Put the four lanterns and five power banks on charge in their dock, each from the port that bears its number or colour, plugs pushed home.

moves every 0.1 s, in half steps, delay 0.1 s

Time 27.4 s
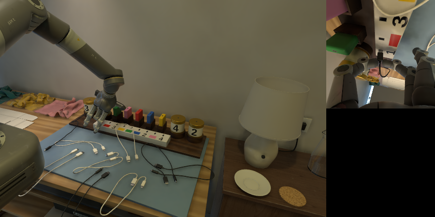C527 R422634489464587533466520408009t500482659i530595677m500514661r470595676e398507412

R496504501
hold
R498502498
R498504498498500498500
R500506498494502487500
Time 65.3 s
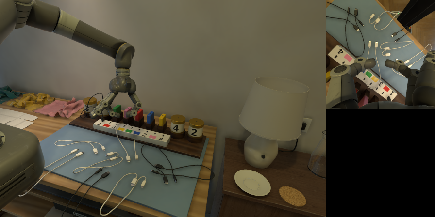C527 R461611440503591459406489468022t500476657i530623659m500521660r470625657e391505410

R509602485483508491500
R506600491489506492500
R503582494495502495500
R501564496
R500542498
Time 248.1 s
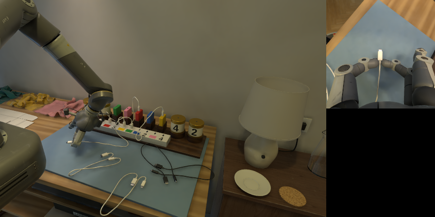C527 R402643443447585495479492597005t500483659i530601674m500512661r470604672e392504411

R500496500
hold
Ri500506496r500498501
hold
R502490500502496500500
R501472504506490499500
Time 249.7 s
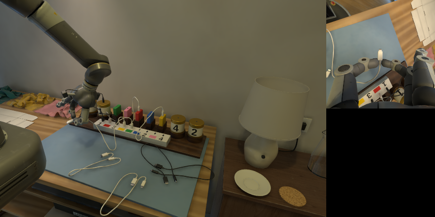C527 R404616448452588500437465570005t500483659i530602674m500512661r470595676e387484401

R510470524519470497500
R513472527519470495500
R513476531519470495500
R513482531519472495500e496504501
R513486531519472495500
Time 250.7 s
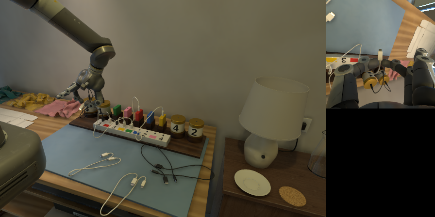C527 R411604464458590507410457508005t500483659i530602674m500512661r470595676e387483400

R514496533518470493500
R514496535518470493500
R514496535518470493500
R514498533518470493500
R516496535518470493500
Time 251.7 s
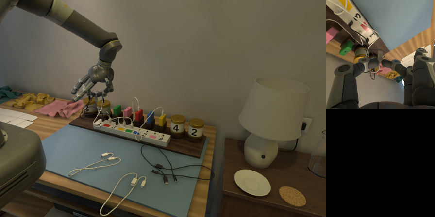C527 R419603484464592513421477443005t500483659i530602674m500512661r470595676e392492406

R517496540516470491500
R519498542516470491500
R519502544516470491500
R520506546516470491500
R520516548516468491500
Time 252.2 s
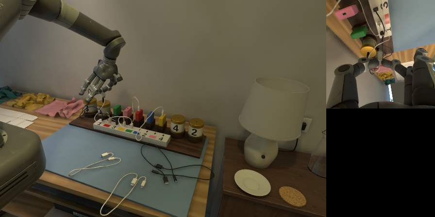C527 R424602496468593516441494420005t500483659i530602674m500512661r470595676e396498410

R520528548516468491500
R519550544514474492500
R516574535509484494500
R510576524507492497500
R504556511
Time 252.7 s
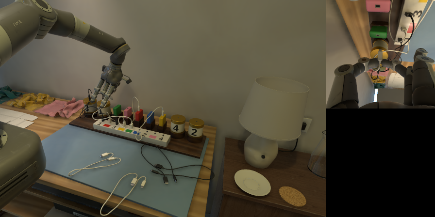C527 R429614508470594519464507407005t500483659i530602674m500512661r470595676e404513415

R504534503502500500500
R502520498t500508495m500487492r500499500
R507512497t500506497i500505497m500490495
R511508496t500505497m500492496
R513504494
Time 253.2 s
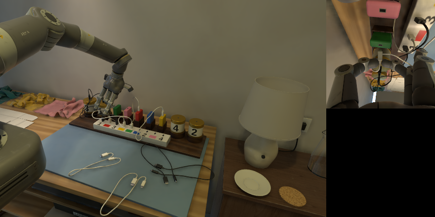C527 R431623510470593520466509407005t500483659i530603674m500512661r470594677e407520417

R516502493
R515500495
R513498496
R509498497t500506497m500491495r500501500
Rt500507496m500490494
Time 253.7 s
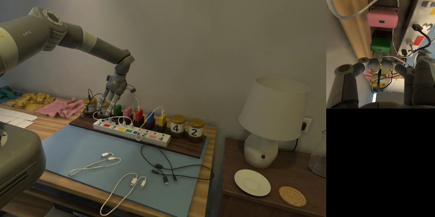C527 R434624509470593520465509407005t500483659i530607671m500512661r470594677e409520417

R500494498m500488494
R496486497t500508495m500487493
R496478497t500509495m500486492
R500474498t500510494m500484491
R502480500t500508495m500488493r500499500
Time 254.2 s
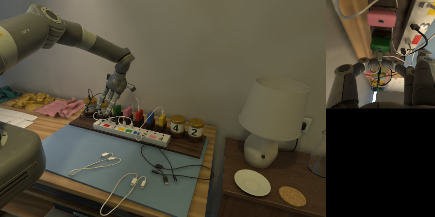C527 R434621508470593520465509407005t500483659i530607671m500512661r470595676e408518416

Rt500506497m500492496
R500498500
hold
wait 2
Rt500506496i500501499m500490494r500501499
Rt500508495m500488493
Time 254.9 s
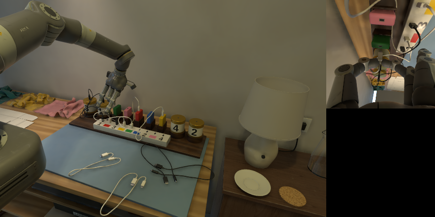C527 R434619508470593520465509407005t500483659i530607671m500512661r470594677e408516416

Rr500501500
hold
hold
R507500497504500503500
R513502494509498508500
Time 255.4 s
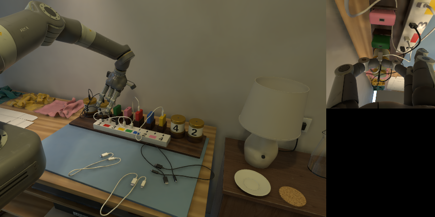C527 R434619508470593520465509407005t500483659i530603673m500512661r470595676e408516416

R518502493510498510500
R519502495510498512500
R515502497510498512500
R515502495510498510500t500509495m500486492
R507504497t500511493m500484490
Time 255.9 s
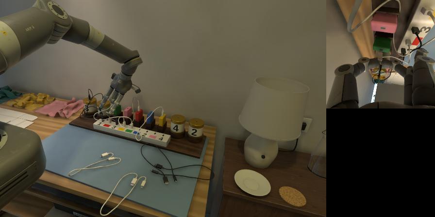C527 R438619507460587528466514407005t500483659i530603673m500512661r470595676e414514416

R500504500t500512493m500482489
R496504501t500514492m500479487
Rt500515491m500477485
Rt500517489m500475483
hold
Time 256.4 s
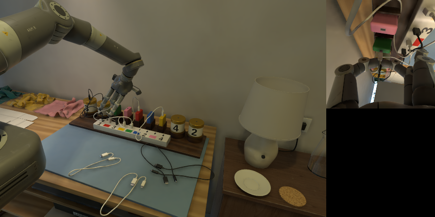C527 R439620507459586529466516407005t500483660i530604673m500511661r470595676e415514416

hold
R500500500502500500500
R500500500504500499500
R500502500
R498504500
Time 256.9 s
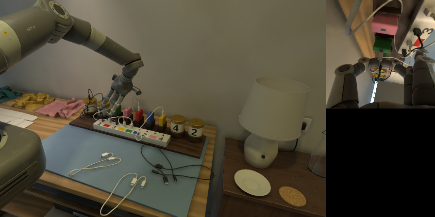C527 R439620507460586531466517408004t500483660i530604673m500511661r470595676e414514416

R496504501
hold
R498504500
R498506498
R500508498499500496500
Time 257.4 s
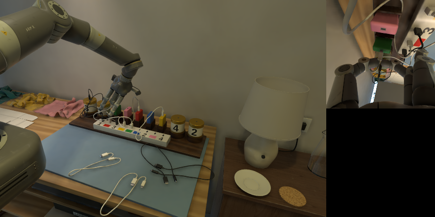C527 R438620507460586531466518408004t500483660i530603673m500511660r470595676e414514416

R502508500496502489500
R502510500491504480500
R502510500487504473500e443516500
R502510500487504473500
R502510498488504477500
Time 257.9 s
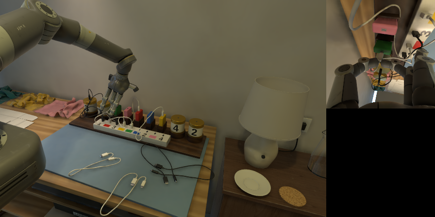C527 R438621507475593526466517407004t500483661i530603673m500510659r470595676e406515416

R507510497489504480500
R507512497487504479500
R507514497484506475500
R509514496483506471500
R500512498487502479500t500519487m500478488
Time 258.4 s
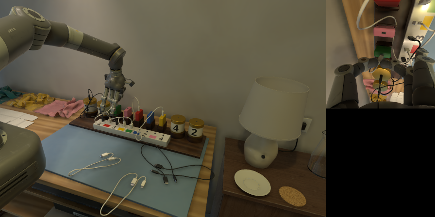C527 R440622507496599516466514407000t500485659i530604673m500504655r470595676e397520416

R495502503t500515490m500484491
R496498501
hold
R500500500t500515490m500483490
hold
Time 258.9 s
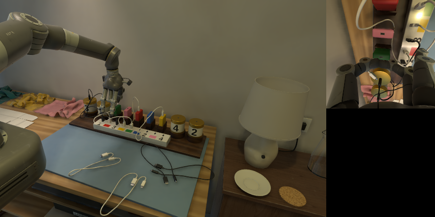C527 R439623507502599512466512407000t500486658i530604673m500504656r470595676e394524416

hold
hold
R500500500t500515490
hold
hold
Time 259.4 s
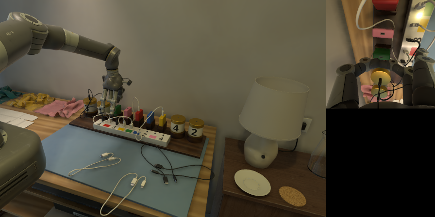C527 R439623507502599512466512407000t500486659i530604673m500504656r470595676e394523416

hold
hold
Rm500482490
hold
R500498500i500506496
R500486500t500511492i500509494m500488493r500505497
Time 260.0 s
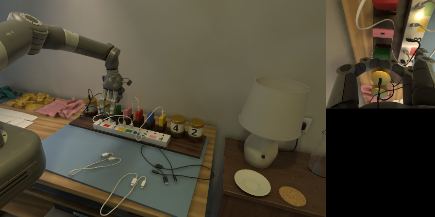C527 R439623507502599512466512407000t500486659i530604673m500504656r470595676e394523416

R500468500t500501497i500509494m500503500r500517491
R500446500t500492500i500514490m500515503r500522487
R500432498t500490501i500510492m500517504r500520486
R498438498498512502500t500492500r500514489
R497456495497526506500i500505496r500509492
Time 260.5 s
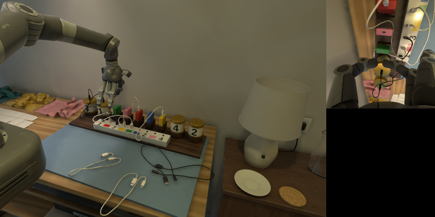C527 R439610507502599512465512407014t500480659i530615665m500517659r470617663e393517415

R497474495497534506500t500498499i500506495
R495480495497534506500r500503498
R491484492497534506500i500505496
R490488490497534506500i500505496
R490492490497534506500
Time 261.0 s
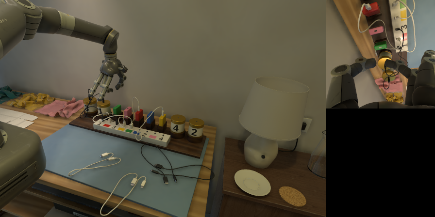C527 R437603506500600509436507423021t500477658i530619662m500521660r470626656e394512414

R490494490497534506500i500505495
R488496490495534505500
R488496490495534505500
R490498490497534504500
R490500488497534504500
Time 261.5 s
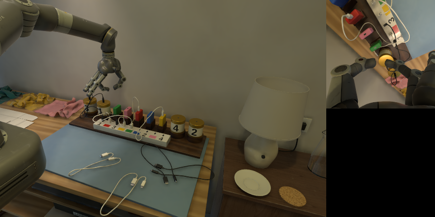C527 R434602503498600506414502449021t500477658i530624657m500521660r470625657e392510413

R490500488495532503500
R488502488495532505500
R488502490495534505500
R488500488495534503500
R486502487495534503500
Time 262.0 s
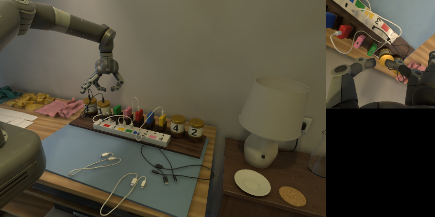C527 R431602499496600503402497480021t500477658i530625657m500521660r470625657e390509412

R484504485495534503500
R486508487496530501500
R490510490496526501500
R493510493496516501500
R498504498498506502500
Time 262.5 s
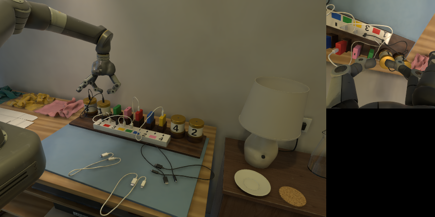C527 R427604496495600501400495508021t500477658i530625657m500521660r470625657e387508411

hold
hold
hold
hold
hold
R502516500505504505500t500501500
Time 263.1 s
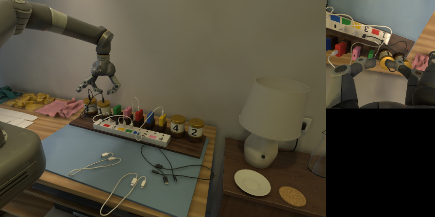C527 R427604496495600500401495510021t500477658i530625657m500521660r470625657e388508411

R502534500512508510500
R504542501516510515500
R504540503519512518500
R504540503519512520500
R504540501519512520500e513504504
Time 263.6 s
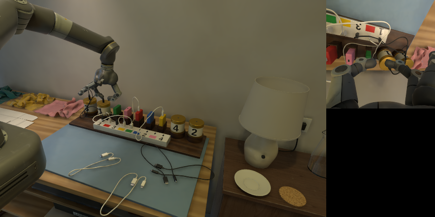C527 R427614497483597514403480517020t500477658i530625656m500521660r470625657e389508411

R504546501519512520500
R502552502515512517500
R504550503510508510500
R502548502
R502540502
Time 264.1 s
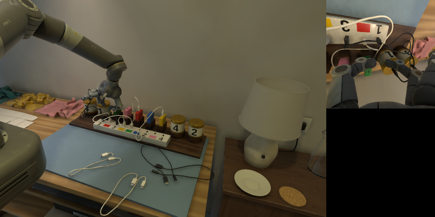C527 R428627498471591528409464522020t500478658i530625656m500521660r470625657e394511413

R500528502
R500520500
R500520498
R500518500
R500516500
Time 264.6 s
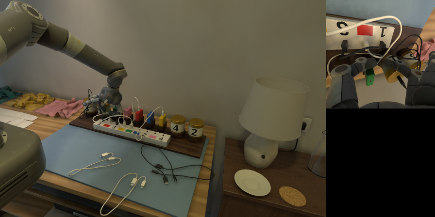C527 R428635498471591529409464522020t500478658i530625656m500521660r470625657e395517415

R500510500
hold
hold
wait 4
R499502504t500505500m500495500
R501506508
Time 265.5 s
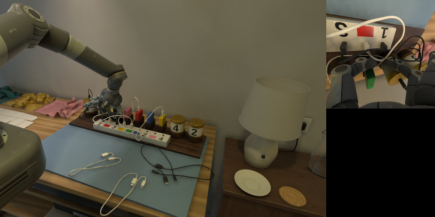C527 R428636498471591529409464522020t500478658i530625656m500521660r470625657e396518415

Rm500495500
R502500502500500502500t500503500m500495500
R500498500t500503500m500495500
Rt500503500m500495500
Rt500504500m500495500
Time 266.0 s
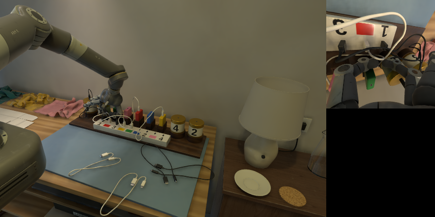C527 R428637499470591528409464522006t500483658i530625656m500513660r470625657e397519416

Rt500504500m500495500
Rt500504500m500495500
Rt500505500m500494500
Rt500505499m500494499
Rt500501499m500498499
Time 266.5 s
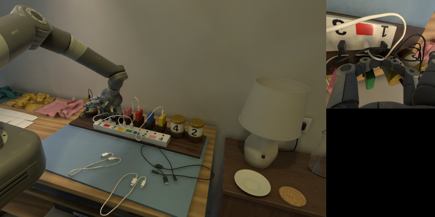C527 R428637499470591528409464522000t500487659i530625656m500508662r470625657e397519416

Rt500506496i500497503m500491494r500498502
Rt500510493i500494505m500484490r500494505
Rt500514491i500493506m500479486r500491508
Rt500513492i500492506m500480487r500492507
Ri500492506r500492506
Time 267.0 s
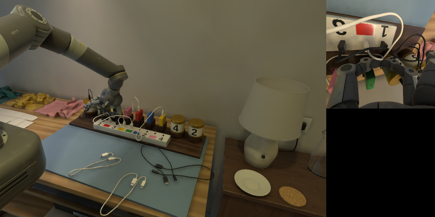C527 R428637499470591528409464522000t500488659i530619662m500507660r470619662e397519416

Ri500492506r500492506
Ri500492505r500494505
Ri500492505
Ri500492505r500498501
Ri500492505r500497502
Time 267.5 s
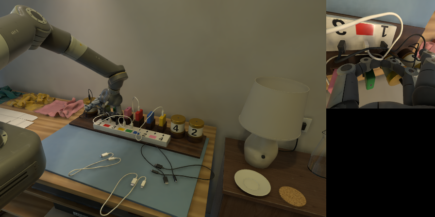C527 R428637499470591529409464522000t500488659i530607670m500507660r470609670e397519416

Ri500492504r500495503
R500496500i500493504
R500484500i500494503r500497502
R500472500r500497502
R500462500
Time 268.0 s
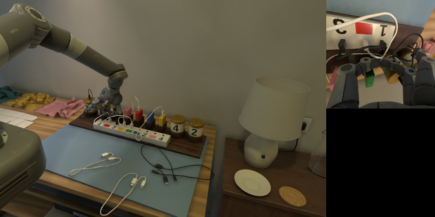C527 R428635500470591529409464522000t500488659i530596676m500507660r470605672e397518415

R500460498r500499500
R500460500r500501499
R498462500r500500499
R498460500r500497501e491480494
R498464500r500496502
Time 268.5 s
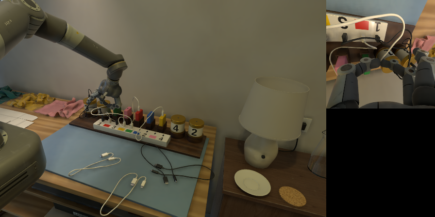C527 R428624499470591529409464522000t500488659i530595676m500507660r470603673e395511414

R500472502r500494503
R500482500
Rr500496502
R500498500r500497501
hold
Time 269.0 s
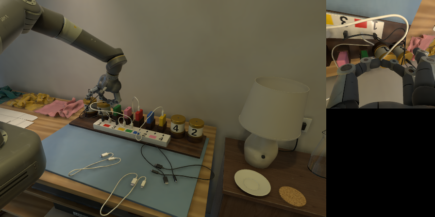C527 R427618499470591528409464522000t500488659i530595676m500507660r470596676e394507412

hold
hold
hold
R502484500
R502468502
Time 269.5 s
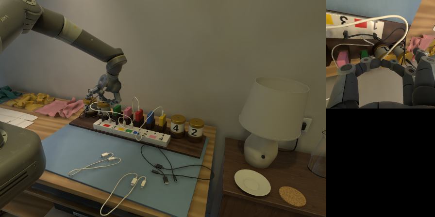C527 R427618499470591528409464522000t500488659i530595676m500507660r470595676e394507412

R504456503
R504456501
R504454501
R504454501
R502452500
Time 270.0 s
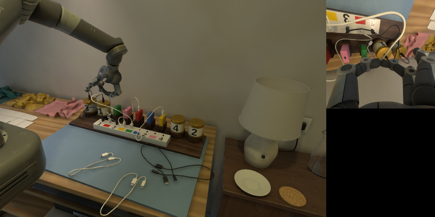C527 R428606500470591529409464522000t500488659i530595676m500507660r470595676e394501410

R502450500
R502446498
R503444496
R501442496e494474487
R499442496
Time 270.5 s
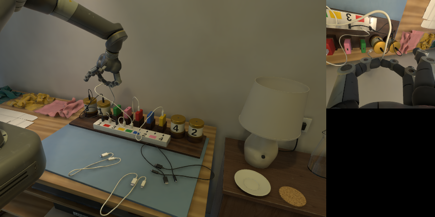C527 R429591500470591529409464522000t500488659i530595676m500507661r470595676e394492407

R499442496
R503446494
R501460494
R500474498
R500488500
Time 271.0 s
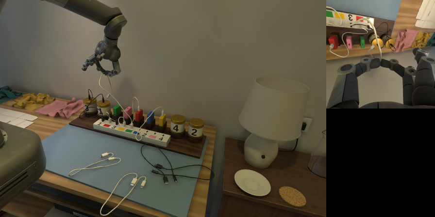C527 R429578498470591529409464522000t500488659i530595676m500507661r470595676e394485403

hold
hold
hold
hold
hold
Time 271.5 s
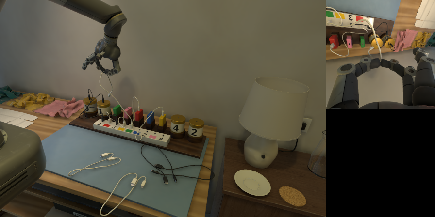C527 R429577498470591528409464522000t500488659i530595676m500507661r470595676e394484403

hold
hold
hold
hold
hold
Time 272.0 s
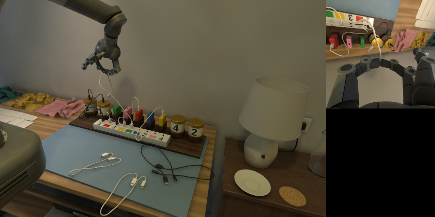C527 R429577498470591528409464522000t500488659i530595676m500507661r470595676e394484403

hold
R499500496500498498500
R495502483501494496500
R490504468501488494500
R484506452500478490500
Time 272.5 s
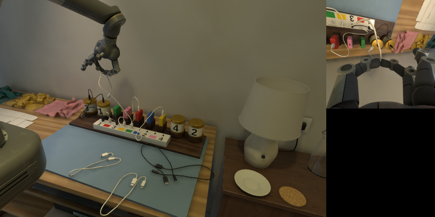C527 R428577496471592528408465518000t500488659i530595676m500507661r470595676e393483402

R481508446500472488500
R481512448500468486500
R482512452500468486500
R481514458498468487500e464500485
R480516462498468487500
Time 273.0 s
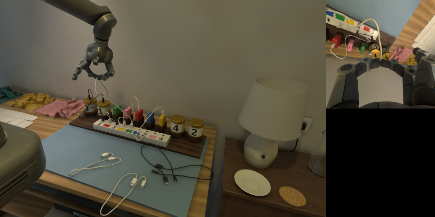C527 R423580482476595521403477491000t500488659i530595676m500507661r470595676e384479396

R480520466498468487500
R479520468498468489500
R479522470498468489500
R480522474498468489500
R478522474498466489500
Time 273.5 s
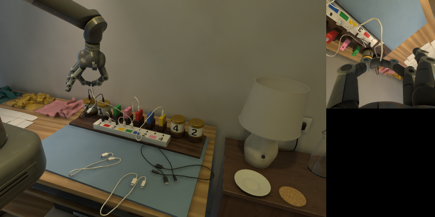C527 R418586473481597513409487461000t500488659i530595676m500507660r470595676e375479393

R480522476497466491500
R480522476496468491500
R480522474496468491500
R478522474497468493500
R480522474495468493500
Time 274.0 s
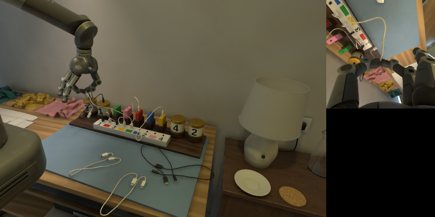C527 R412592465486599505425493434000t500488659i530595676m500507660r470595676e368482391

R480522474495466493500e473516493
R480522474495466495500
R479524472495468495500
R479526472495468495500
R478528474495466495500
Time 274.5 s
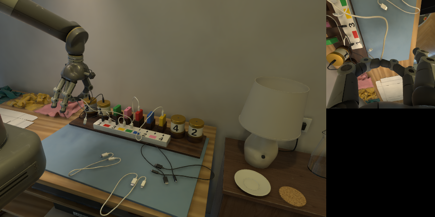C527 R406599458491600497450493414000t500488659i530595676m500507660r470595676e362485388

R478532476494466497500
R480538476492466497500
R483544479492468497500
R486548487494472499500
R489550492496474499500
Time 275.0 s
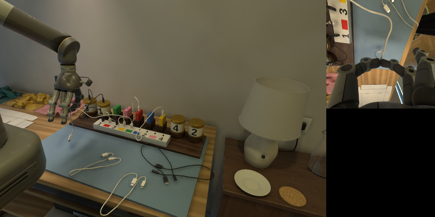C527 R401609451497599489479489403000t500488659i530595676m500507660r470595676e356490388

R496548497496480499500e491536515
R500546498496486499500e493538515
R504544501498492500500
R510544502
R514542500502500500500
